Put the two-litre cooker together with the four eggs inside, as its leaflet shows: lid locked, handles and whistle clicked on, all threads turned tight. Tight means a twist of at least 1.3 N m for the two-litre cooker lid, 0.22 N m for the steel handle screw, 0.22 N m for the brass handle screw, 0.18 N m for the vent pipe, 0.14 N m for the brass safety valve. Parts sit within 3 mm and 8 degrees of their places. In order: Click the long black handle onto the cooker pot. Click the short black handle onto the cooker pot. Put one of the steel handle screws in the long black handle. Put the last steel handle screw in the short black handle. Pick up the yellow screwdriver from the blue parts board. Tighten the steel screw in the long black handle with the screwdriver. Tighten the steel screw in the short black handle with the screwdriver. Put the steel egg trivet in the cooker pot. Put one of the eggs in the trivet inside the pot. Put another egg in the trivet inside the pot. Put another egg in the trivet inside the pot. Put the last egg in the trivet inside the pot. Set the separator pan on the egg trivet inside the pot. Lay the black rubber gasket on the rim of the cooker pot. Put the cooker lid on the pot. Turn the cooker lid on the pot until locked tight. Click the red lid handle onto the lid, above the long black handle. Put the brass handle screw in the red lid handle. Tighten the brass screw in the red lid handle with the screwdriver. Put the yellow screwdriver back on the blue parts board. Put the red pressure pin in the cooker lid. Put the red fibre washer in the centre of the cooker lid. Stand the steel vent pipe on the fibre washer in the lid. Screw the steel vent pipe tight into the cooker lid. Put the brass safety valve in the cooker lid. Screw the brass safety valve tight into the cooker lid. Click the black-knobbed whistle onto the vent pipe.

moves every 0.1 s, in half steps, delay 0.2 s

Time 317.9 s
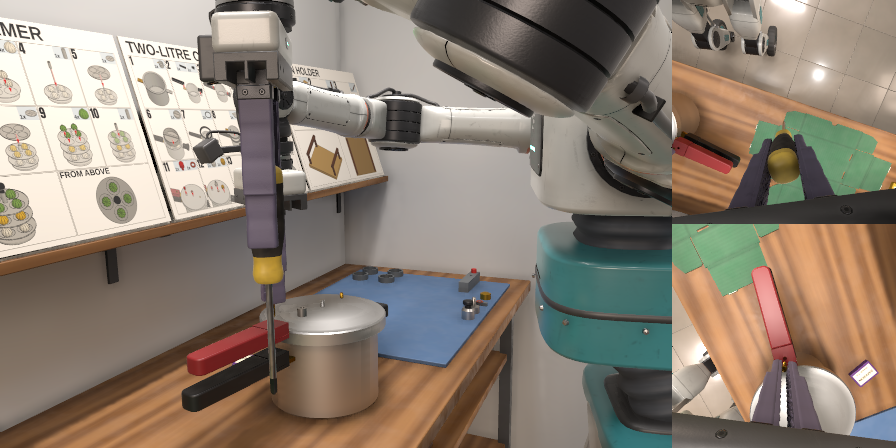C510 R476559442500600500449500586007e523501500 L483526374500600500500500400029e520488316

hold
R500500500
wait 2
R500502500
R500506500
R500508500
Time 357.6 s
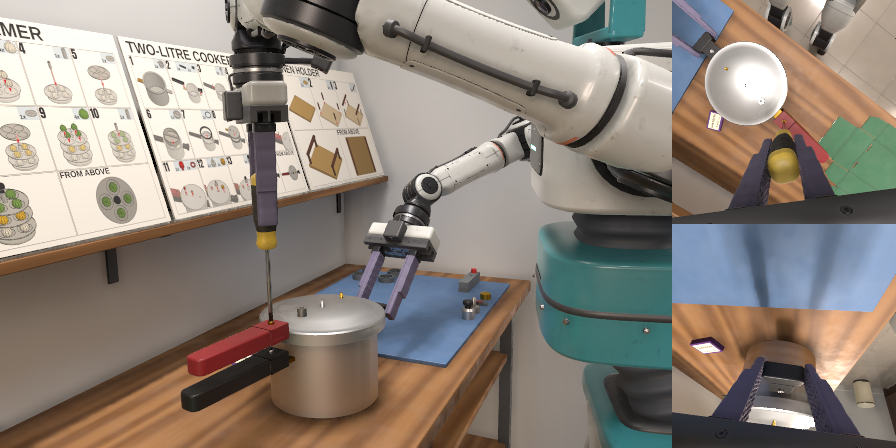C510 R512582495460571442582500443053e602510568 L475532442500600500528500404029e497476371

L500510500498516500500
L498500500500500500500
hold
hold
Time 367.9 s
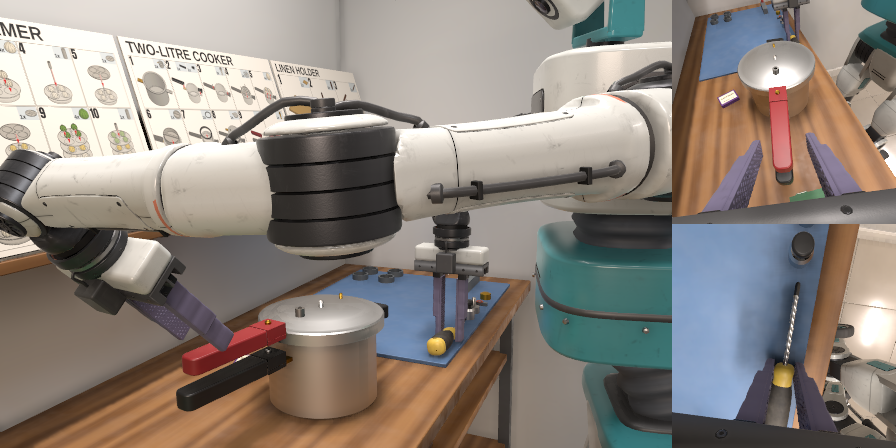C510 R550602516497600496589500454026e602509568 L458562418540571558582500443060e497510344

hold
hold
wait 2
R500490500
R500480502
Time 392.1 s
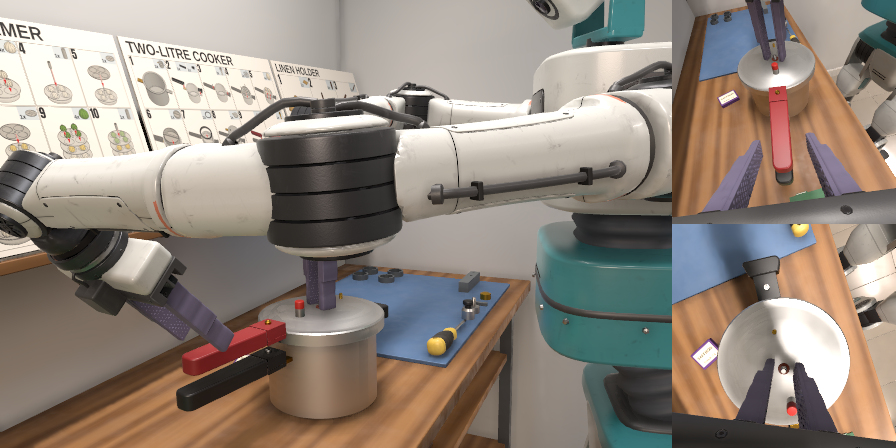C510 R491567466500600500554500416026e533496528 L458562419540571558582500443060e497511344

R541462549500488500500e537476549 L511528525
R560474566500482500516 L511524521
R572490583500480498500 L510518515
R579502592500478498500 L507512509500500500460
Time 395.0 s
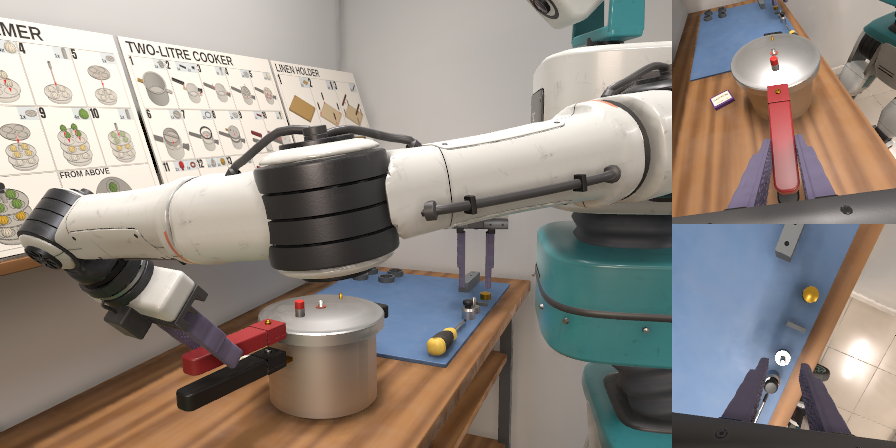C510 R571588557500600500598500479042e645508554 L462571426541571557581500442030e497514346

R500538500
R500536500
R500530500
R500522500
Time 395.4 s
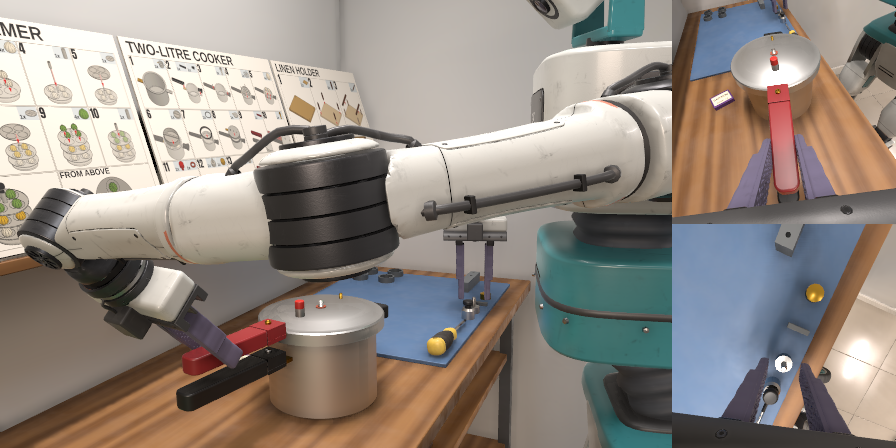C510 R571596557500600500598500478042e643507555 L462571426541571557581500442030e497514346

R500514500
R500510500
hold
hold
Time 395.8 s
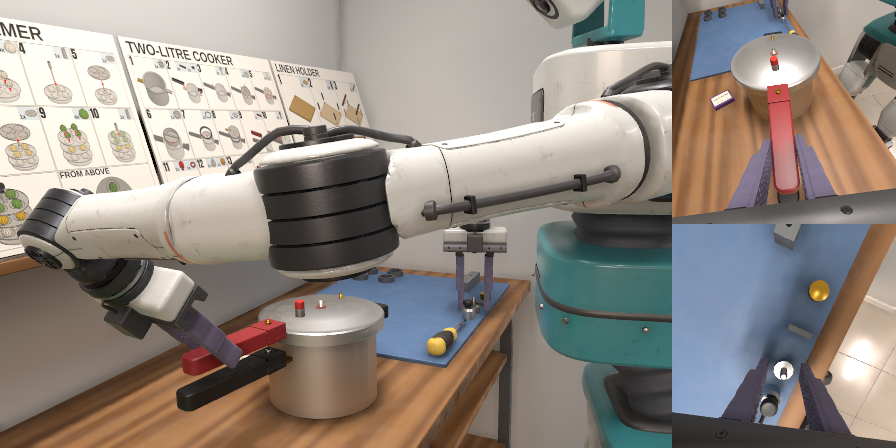C510 R571601557500600500598500478042e641507556 L462571426541571557581500442030e497514346

R500500500500500500460
R500500500500500500460
R500500500500500500460
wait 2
R500500500500500500472
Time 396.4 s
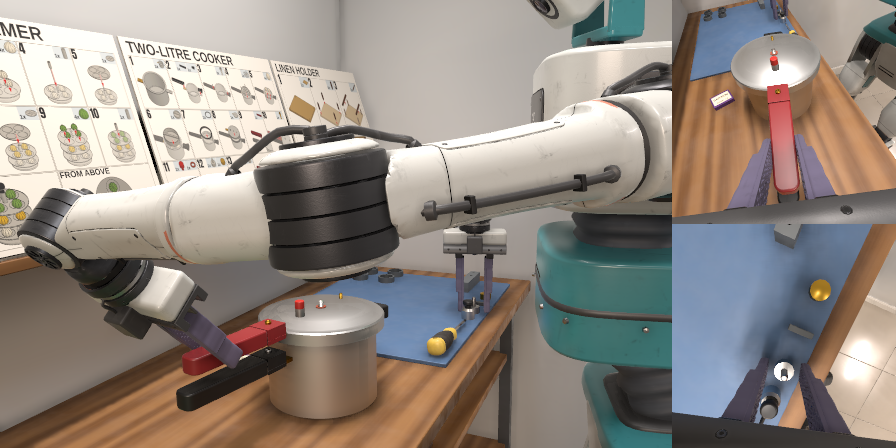C510 R571601557500600500598500478038e641506557 L462571426541571557581500442030e497514346

hold
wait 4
R500490500
R500478500e505504495
R497458496500496500500e511506492
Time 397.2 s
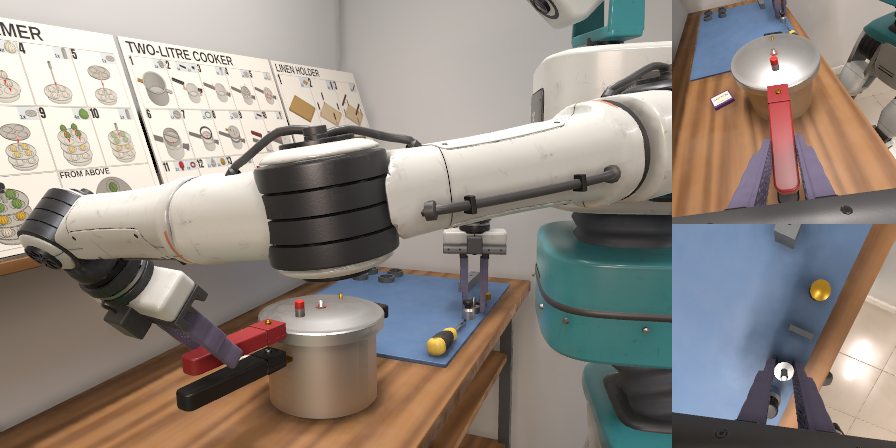C510 R571601557500600500598500478024e641506557 L462571426541571557581500442030e497514346

R493442491500492498500e509510495
R478434475500480498500e493502507
R462434457500466500500e470498518
R445446437500450500500e444498532
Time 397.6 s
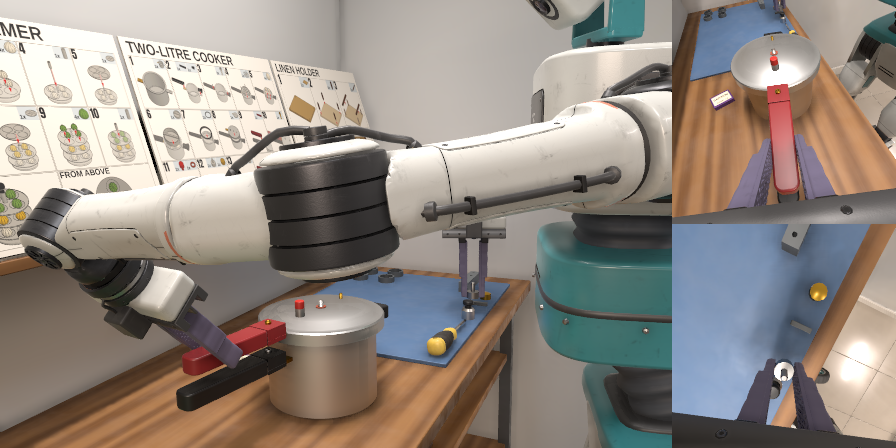C510 R569591556500600500599500483024e643508555 L462571426541571557581500442030e497514346

R433456422500440500500e415496542
R428462415498434498500e395494543
R425462413498432500500
R425462413498432500500
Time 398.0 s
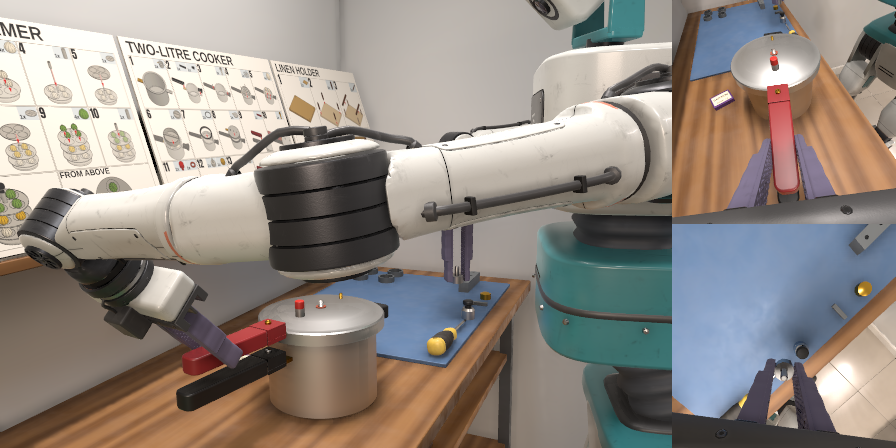C510 R557580541501600501597499522024e631507562 L462571426541571557581500442030e497514346

R427464413498434500500
R425464413498434500500
R425462413498434502500e367472488
R425462413498434502500e374470477
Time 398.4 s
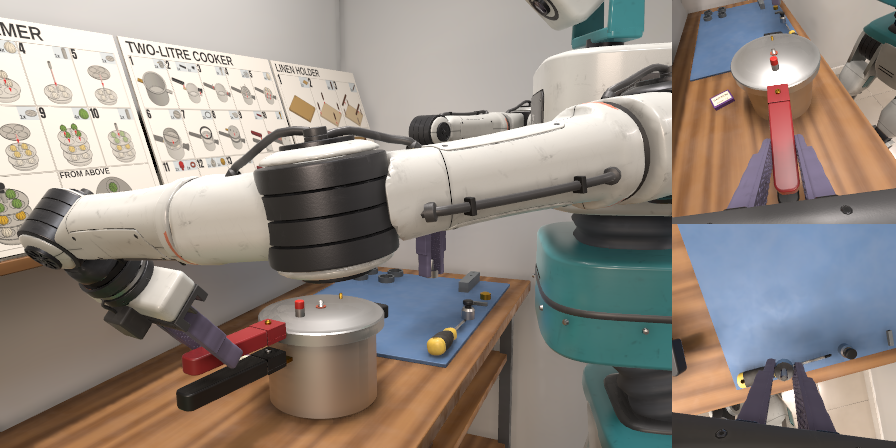C510 R541571522501600501574499568024e603504568 L462571426541571557581500442030e497514346

R427464413498432500500e378470464
R425464413498432500500e382472452
R425464413498434502500
R425470413498432502500
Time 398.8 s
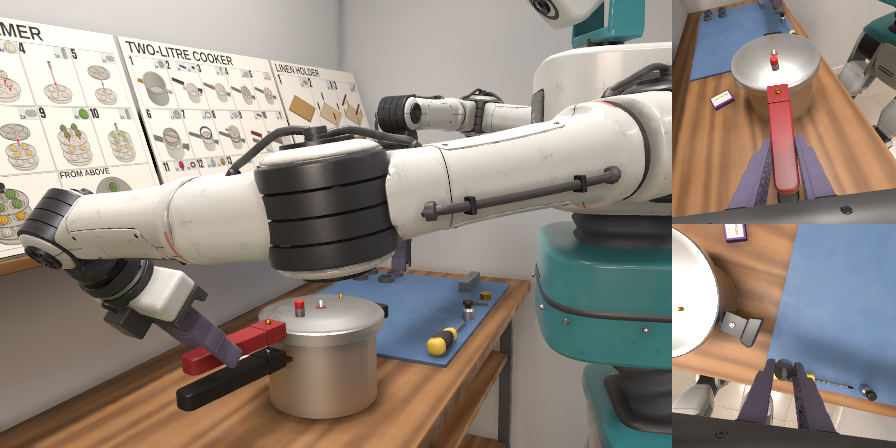C510 R524563503502600501531499595024e574498563 L462571426541571557581500442030e497514346

R425480413498432500500
R425490411498432500500e415490425
R428498415498434502500
R438510430498444502500
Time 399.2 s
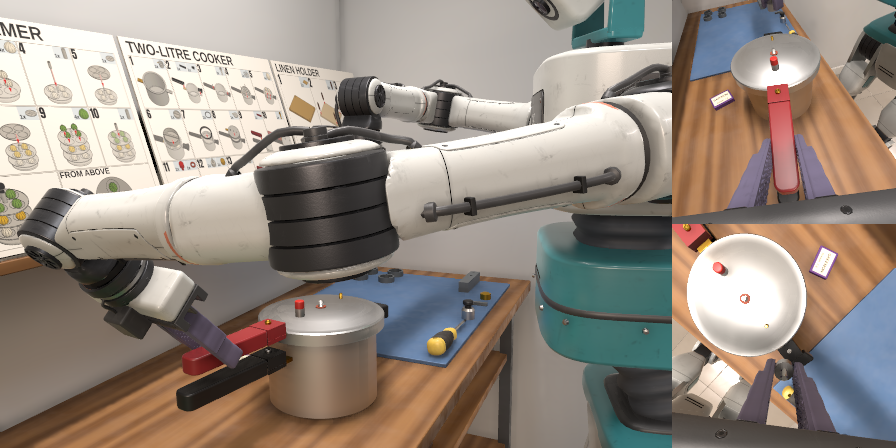C510 R508558484502600500480500598024e550494549 L462571426541571557581500442030e497515346

R452520446498456502500
R469522468498474502500
R486518486498488502500
R495512497
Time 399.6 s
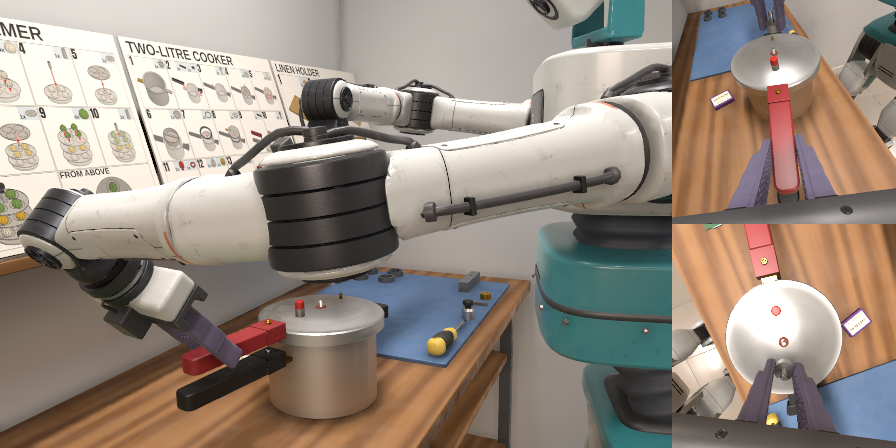C510 R496560469502600500444501583024e537495533 L462571426541571557581500442030e497514346

hold
R500500502
hold
R498498500
R495500497
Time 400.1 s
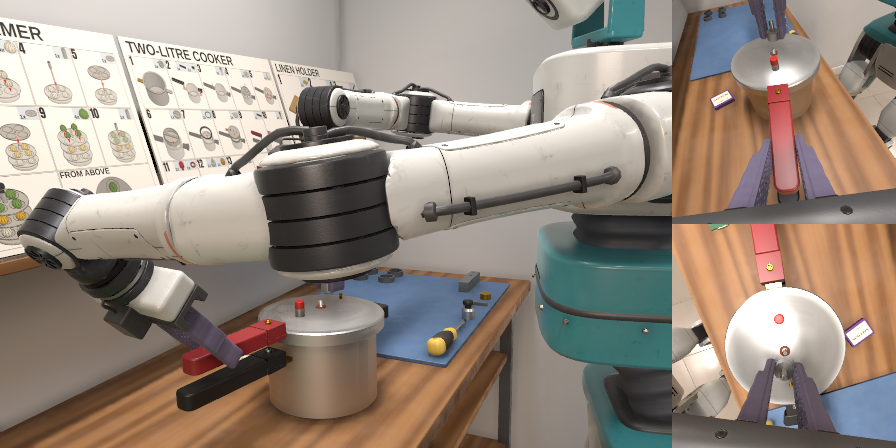C510 R495562469501600500441501581024e535496532 L462571426541571557581500442030e497514346

R491500491
R486504490502500502500
R486506488
R491508491500500502500
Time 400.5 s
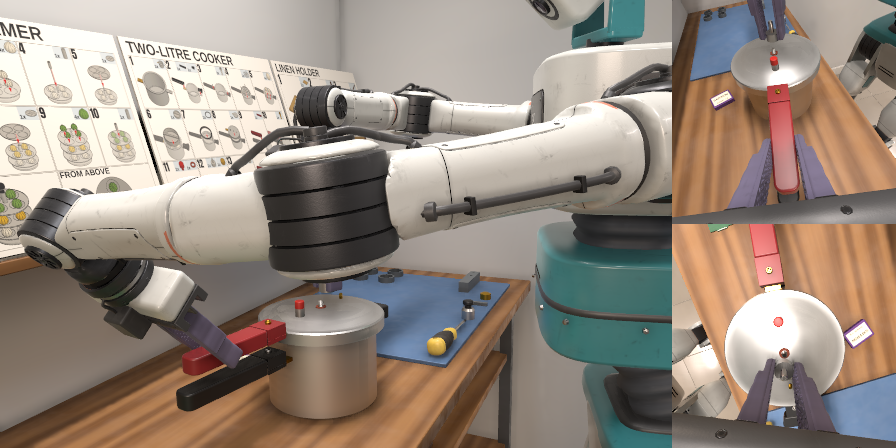C510 R494562468501600500442501581024e535497531 L462571426541571557581500442030e497514346

R495508497
hold
hold
hold
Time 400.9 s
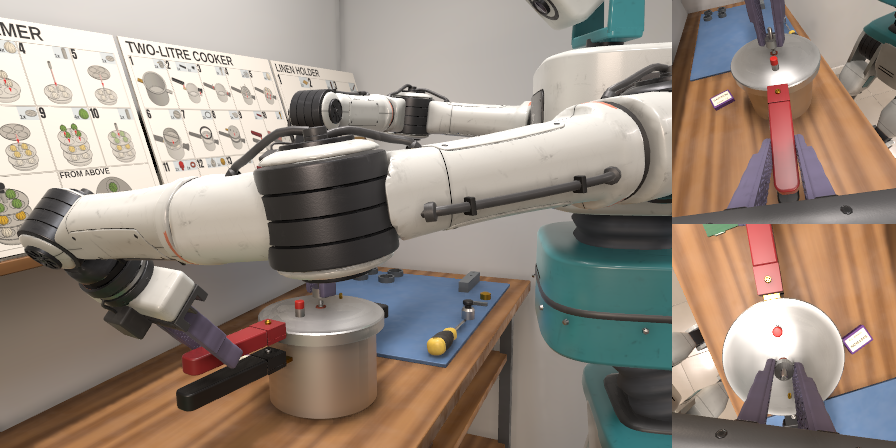C510 R491564466500600501442499581024e533497528 L462571426541571557581500442030e497514346

R500502498
R500504498
R500508498
R500512500
R500510500
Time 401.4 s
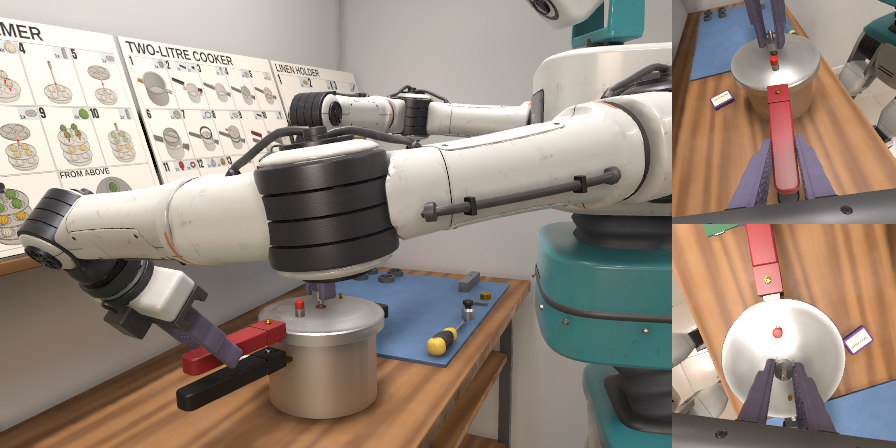C510 R491565466500600501442499581024e533498528 L462571426541571557581500442030e497514346

R500508500498498500500
R500504500
R500502500500500500500
hold
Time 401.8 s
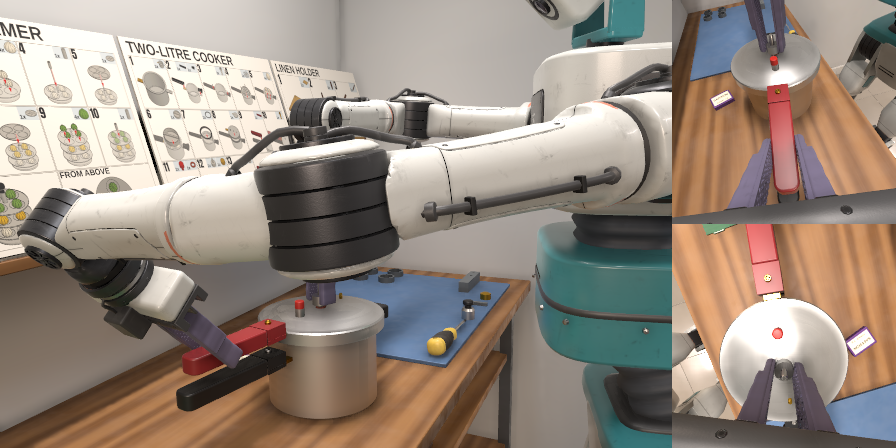C510 R491566466500600500441500581024e533499528 L462571426541571557581500442030e497514346

hold
R500502500500548500500e500492498
R500502500500596500500
R500502500500614500500
R500502500500616500500e500492498
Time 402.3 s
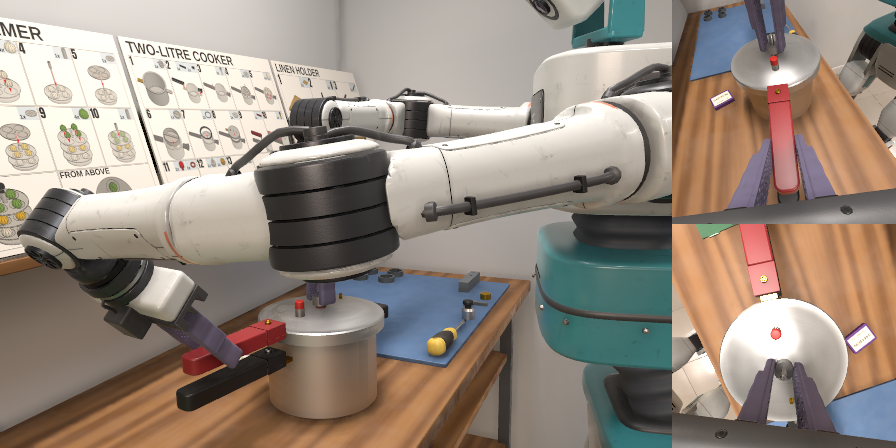C510 R491566466500600500453500588024e533498528 L462571426541571557581500442030e497514346

R500502500500616500500
R500502500500614500500
R500502500500614500500e500492498
R500502500500616500500
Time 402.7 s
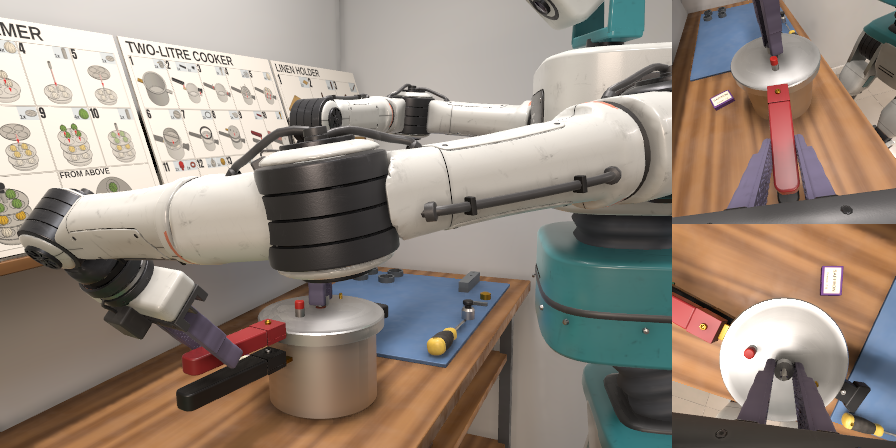C510 R491566466500600500537500593024e533497528 L462571426541571557581500442030e497514346

R500502500500616500500
R500502500500616500500e502490500
R500502500500616500500
R500502500500616500500
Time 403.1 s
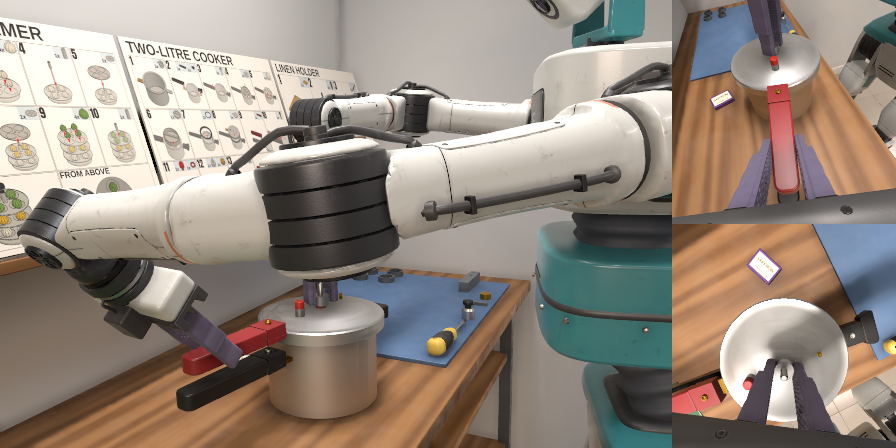C510 R491567466500600500595500532024e533496528 L462571426541571557581500442030e497514346

R500502500500614500500e502492502
R500502500500614500500
R500502500500616500500e502486498
R500502500500616500500
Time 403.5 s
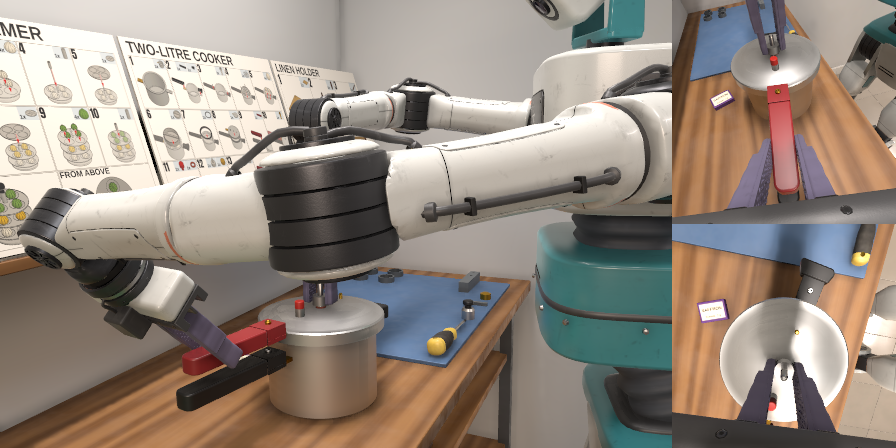C510 R491567466500600500586500449024e533493528 L462571426541571557581500442030e497514346

R500502500500616500500
R500502500500616500500e502486498
R500502500500614500500
R500502500500614500500
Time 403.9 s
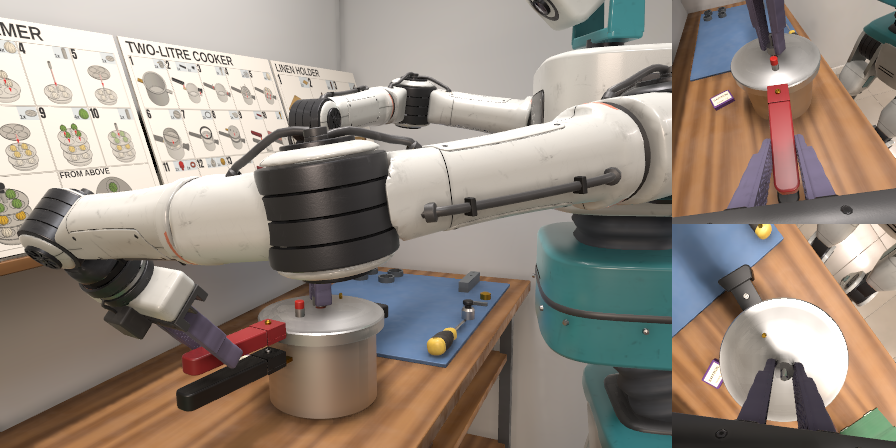C510 R491567466500600500516500401024e534491527 L462571426541571557581500442030e497515346

R500502500500616500500e501486496
R500502500500616500500
R500502500500616500500
R500502500500616500500e501484494
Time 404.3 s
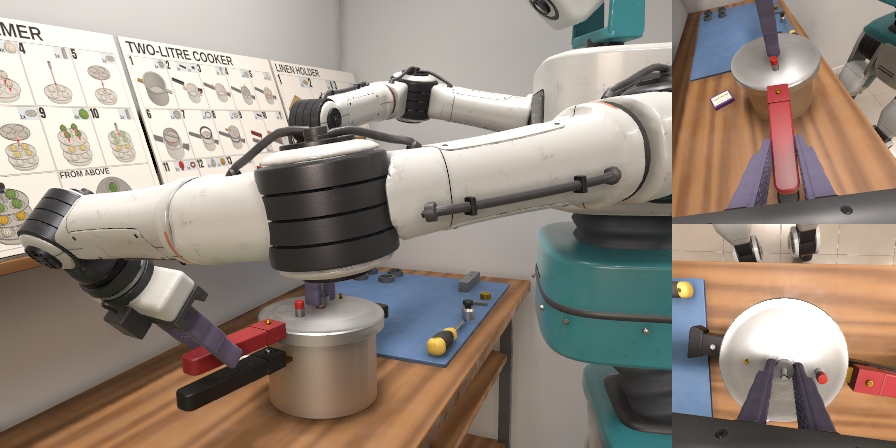C510 R491567466500600500435500424024e534488527 L462571426541571557581500442030e497515346

R500502500500614500500
R500502500500606500510
R500502500500568500509
hold
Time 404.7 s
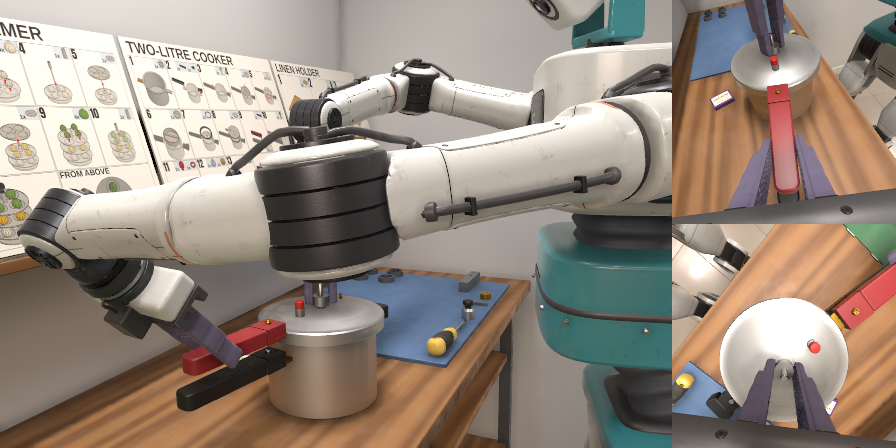C510 R491567466500600500400500501024e534485526 L462571426541571557581500442030e497514346

hold
hold
hold
R500498500500500500500
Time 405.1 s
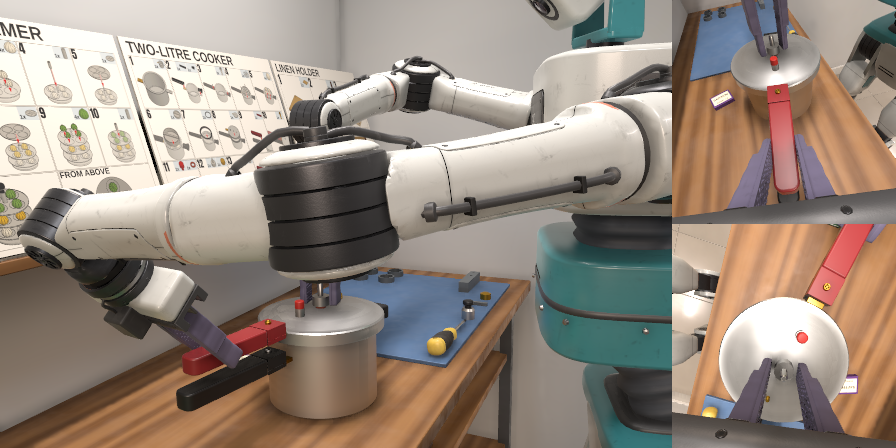C510 R491567466500600500405500531034e535484525 L462571426541571557581500442030e497514346

hold
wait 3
R500498500500450500500e500500500
R500498500500402500500
R500500500500384500500
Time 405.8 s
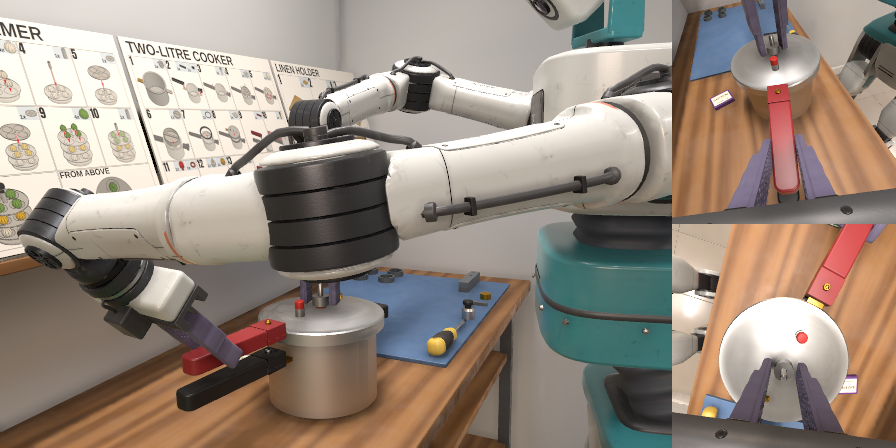C510 R491567466500600500405500530033e535484525 L462571426541571557581500442030e497514346

R502500500500382500500e499512504
R502500500500382500500
R500500500500384500500
R500500500500384500500
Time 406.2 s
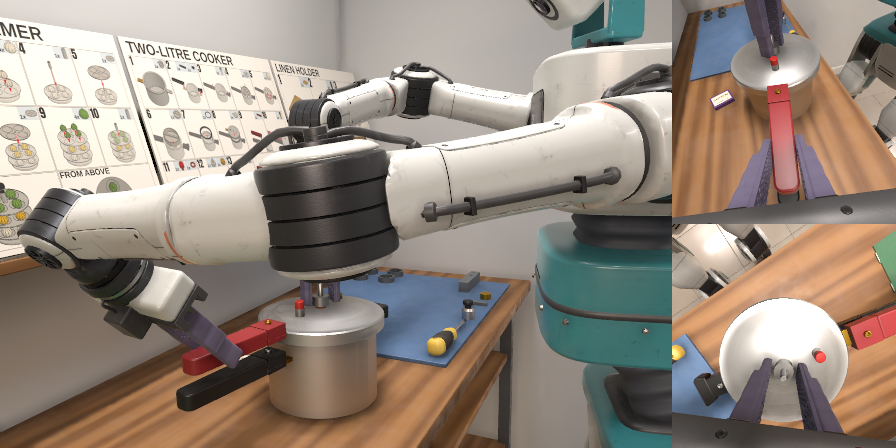C510 R491567466500600500412500452033e534487526 L462571426541571557581500442030e497514346

R500500502500382500500e498508500
R500500500500382500500
R500500500502382500500
R500500500502382500500
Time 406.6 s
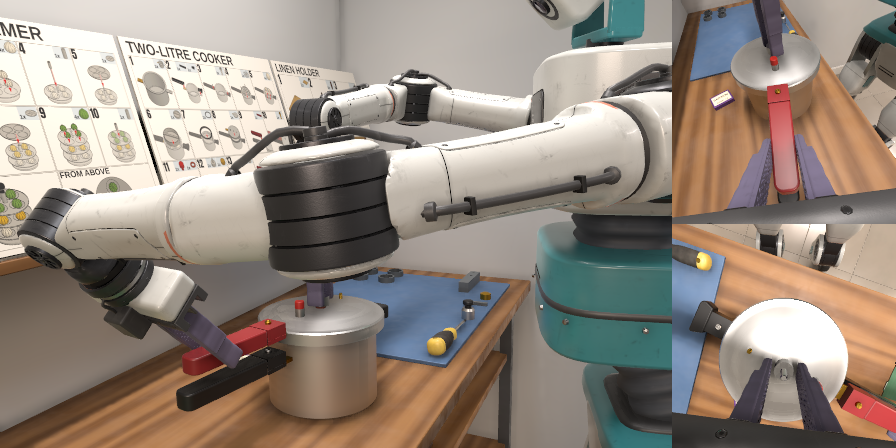C510 R491567466500600499481499402033e534490527 L462571426541571557581500442030e497514346

R500500500500382500500e498510500
R500500500500384500500
R500500500500384500500e500506502
R500500500500382500500
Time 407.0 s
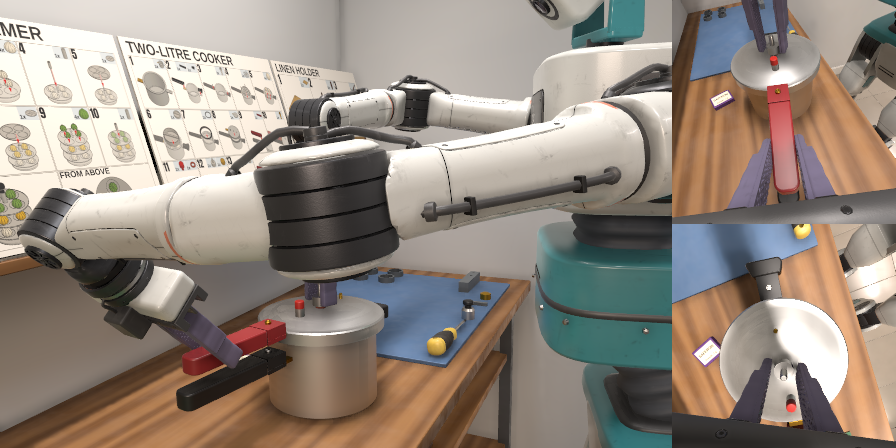C510 R491567466501600500564500424033e533493527 L462571426541571557581500442030e497514346

R500500500500382500500
R500500500500382500500e500506502
R500500500500382500500
R500500500500382500500
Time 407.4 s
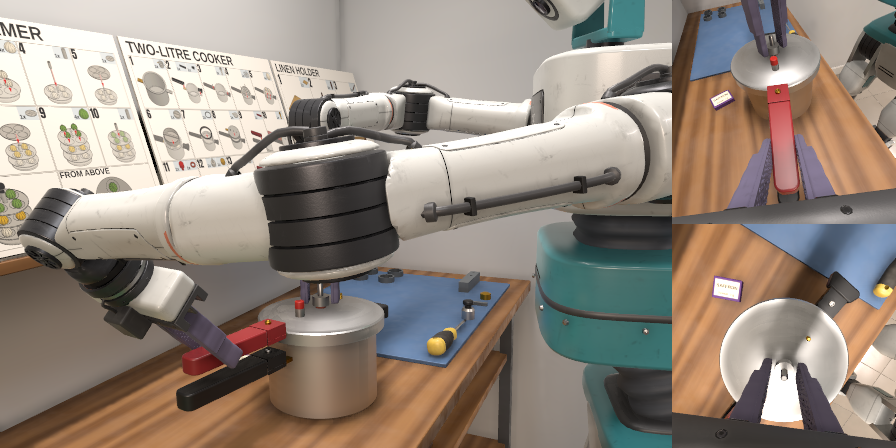C510 R491567466500600500600500501033e533495528 L462571426541571557581500442030e497514346

R500500500500384500500e500506502
R500500500500384500500
R502500500500382500500
R502500500498382500500e500506502
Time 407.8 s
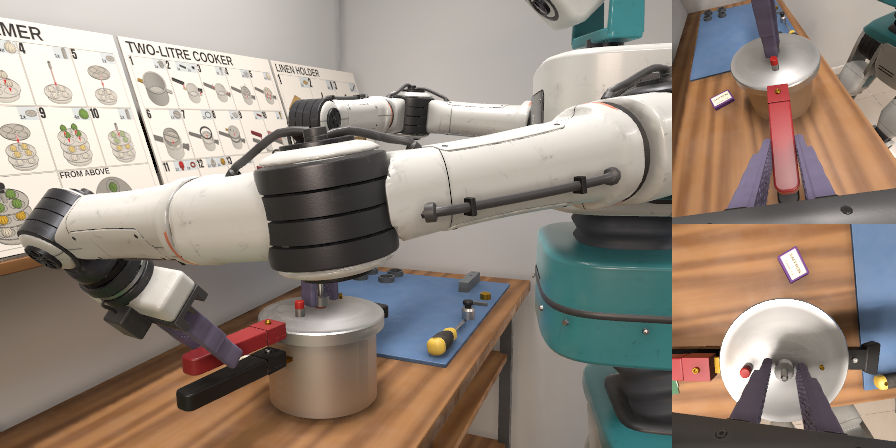C510 R491567466500600500562500578033e533497528 L462571426541571557581500442030e497514346

R500500500498382500500
R500500500500382500500
R500500500500390500466e500500500
R500500500500432500500
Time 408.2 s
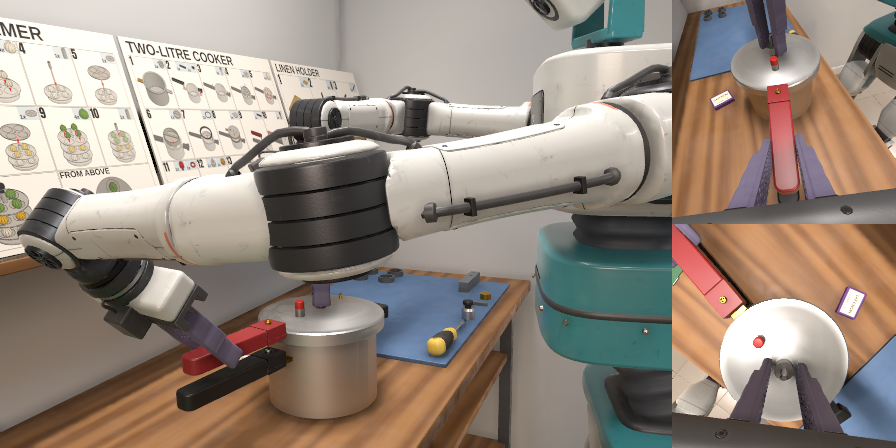C510 R491567466500600500479500598033e533498528 L462571426541571557581500442030e497515346

R500500500500476500500
hold
hold
hold
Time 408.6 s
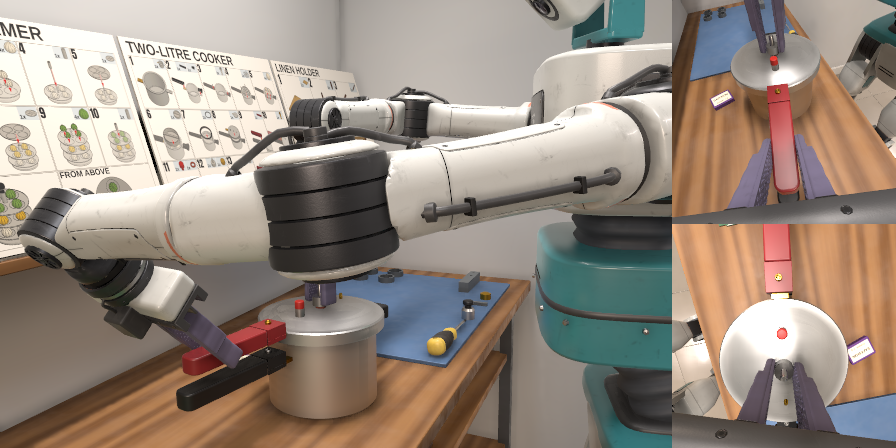C510 R491567466500600500432500573024e533498528 L462571426541571557581500442030e497515346

R500500500500550500500
R500500500500600500500
R500500500500616500500
R500500500500616500500e500490498
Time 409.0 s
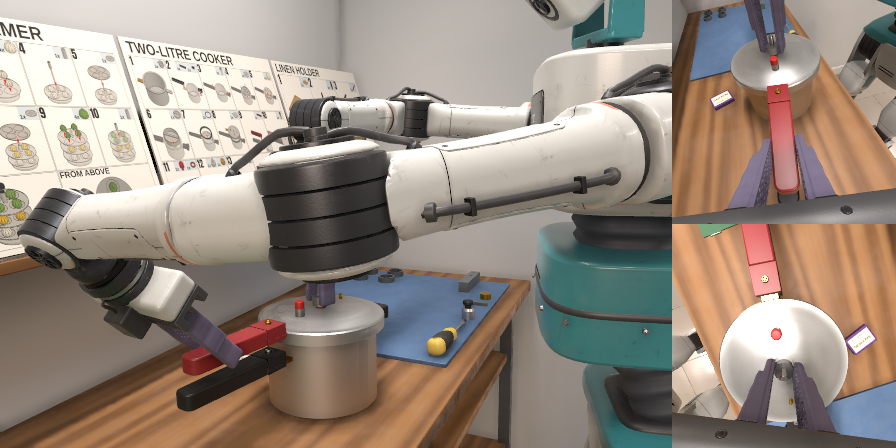C510 R491567466500600500453500588024e533498528 L462571426541571557581500442030e497515346

R500500500500618500500
R500500500500618500500
R500500500500618500500e502492502
R500500500500618500500
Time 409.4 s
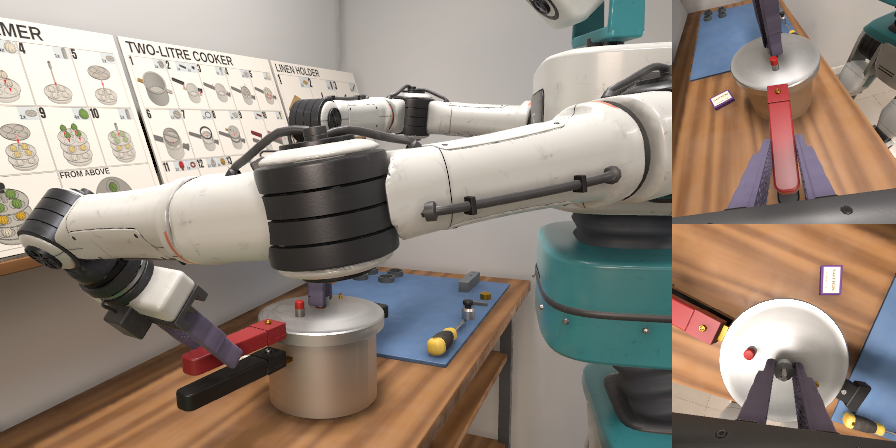C510 R491567466500600500538500592024e533497528 L462571426541571557581500442030e497514346

R500500500500618500500
R500500500500618500500e499488496
R500500500500618500500
R500500500500618500500
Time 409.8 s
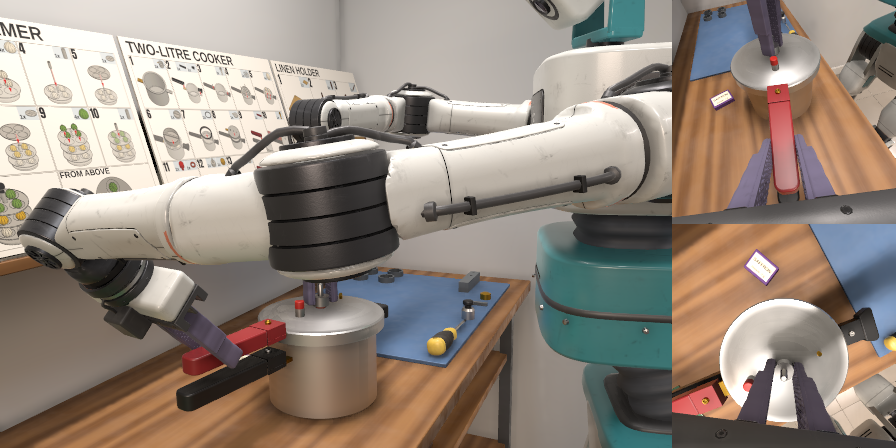C510 R491567466500600500596500529024e533496528 L462571426541571557581500442030e497514346

R500500500500618500500e499490496
R500500500500618500500
R500500500500618500500
R500500500500618500500e499486494
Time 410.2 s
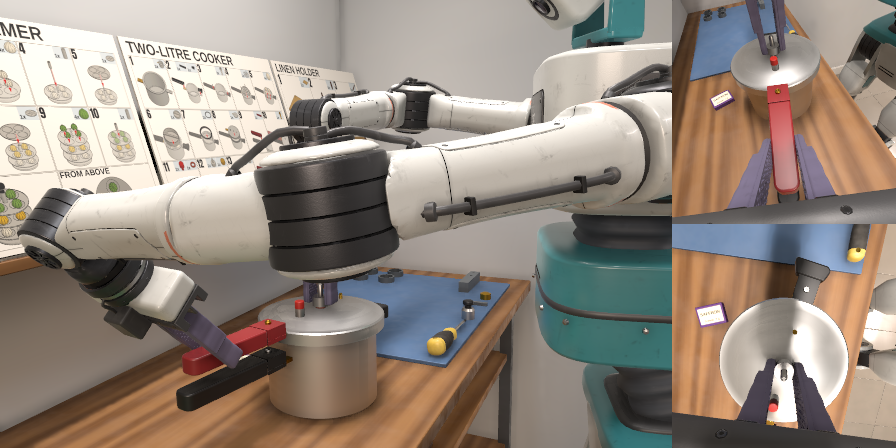C510 R491567466500600500583500444024e533494528 L462571426541571557581500442030e497514346

R500500500500618500500
R500500500500618500500
R500500500500618500500e502486498
R500500500500618500500
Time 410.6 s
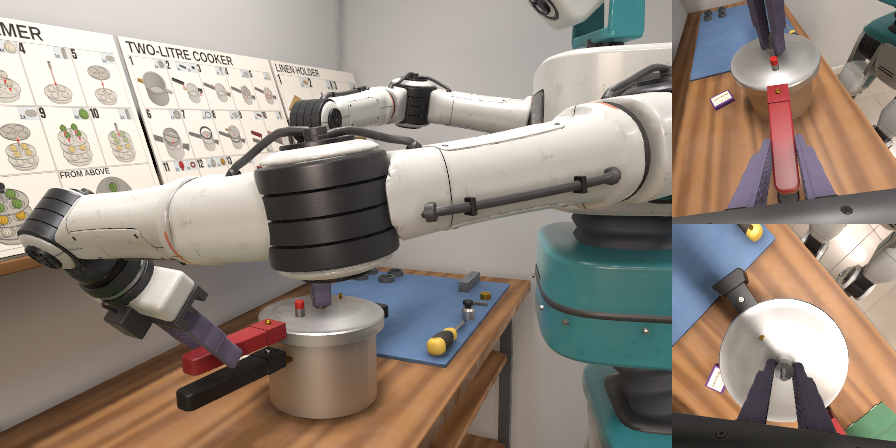C510 R491567466500600500508500400024e534491527 L462571426541571557581500442030e497514346

R500500500500618500500e501484496
R500500500500618500500
R500500500500618500500
R500500500500616500500e501484494
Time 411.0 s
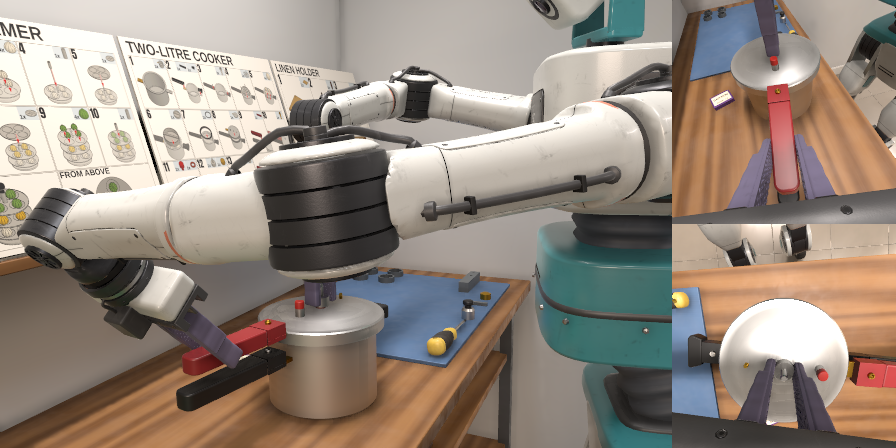C510 R491567466500600500428500431024e534488527 L462571426541571557581500442030e497514346

R500500500500616500500
R500500500500610500510e503482495
R500500500500570500509
hold
